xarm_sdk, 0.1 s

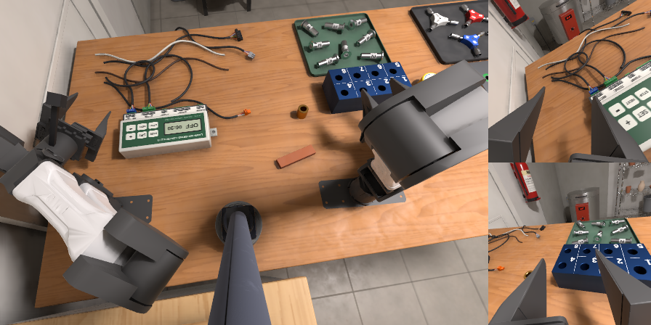R 260 -339 131, 94 32 -16, 32 -95 2, 75. L 274 310 118, 90 -17 -40, -37 -77 -51, 71. Camera -96 -5 586, 40 -3 -92, -8 -100 0
right.set_servo_cartesian([259.7, -339.5, 130.8, 174.0, -80.9, 24.8])
right.set_gripper_position(850)
left.set_servo_cartesian([274.5, 309.5, 118.1, -128.2, -49.2, -69.6])
left.set_gripper_position(805)

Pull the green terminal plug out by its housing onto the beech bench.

left.set_servo_cartesian([274.7, 308.4, 117.2, -127.1, -44.3, -74.9])
